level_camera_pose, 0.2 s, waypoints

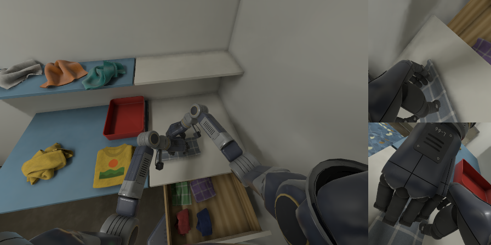R -43 680 395, 0 100 -1, -99 0 -17, 43, tips 15 18 124, 21 76 125, 4 77 125, -12 77 122, -28 78 109. L -31 680 323, -2 99 17, -98 1 -19, 44, tips 15 -17 124, 21 -76 125, 4 -76 125, -13 -76 122, -27 -78 110. Base. Head -10 52. Camera 1491, 0 79 61, 100 0 0
R489670349500600499401500483043t500500500i500500500m500500500r500500500l500500500 L492670331498599517402501481044t500500500i500500500m500500500r500500500l500500500 B500500500 E500500

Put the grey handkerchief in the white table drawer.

R489675349500600500402500482043 L492675331499599517402502483044
